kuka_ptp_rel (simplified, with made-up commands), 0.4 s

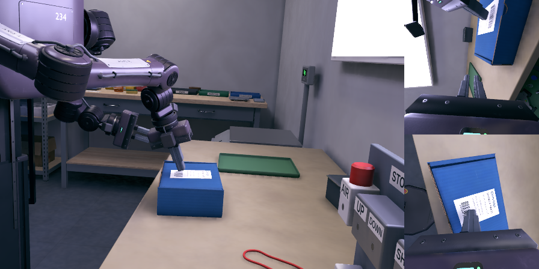R joints 70 -11 -88 78 -71 -32 58, 393 225 99, 22 29 -93, 89 33 31, 0. L joints -66 32 -33 138 74 9 -75, 240 319 138, 83 50 -26, -22 -14 -97, 10. Torso joints 798. Base. Camera 946 -698 408, -46 87 -20, 88 48 6

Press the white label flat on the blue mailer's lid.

R: PTP_REL {A1 -1.55, A2 0.82, A3 -1.57, A4 0.90, A5 1.72, A6 -1.14, A7 -0.39}
L: PTP_REL {A1 0.03, A2 0.08, A3 0.15, A4 -0.04, A5 -0.06, A6 -0.21, A7 0.12}
